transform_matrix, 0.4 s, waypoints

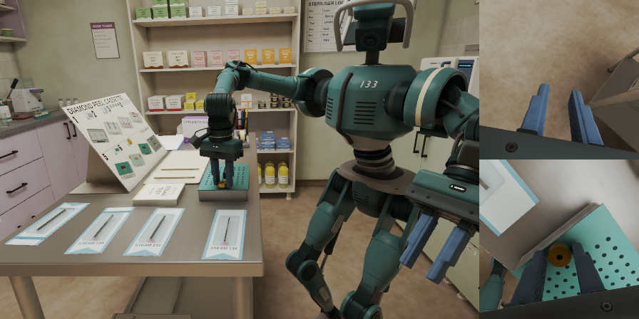R 533 -73 58, 0 0 -100, 48 -88 0, 32. L 516 436 110, 64 -3 -77, -6 -100 -1, 24. Base. Camera 875 575 367, -50 -81 -32, -85 53 -3
right matrix: 0.879 0.477 -0.005 0.533 0.477 -0.879 0.002 -0.073 -0.003 -0.004 -1.000 0.058; gripper: 0.032
left matrix: 0.766 -0.058 0.640 0.516 -0.052 -0.998 -0.029 0.436 0.641 -0.011 -0.767 0.110; gripper: 0.024
base: 0.000 0.000 0.000

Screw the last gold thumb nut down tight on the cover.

right matrix: 0.219 0.976 0.001 0.533 0.976 -0.219 0.002 -0.073 0.003 0.000 -1.000 0.058
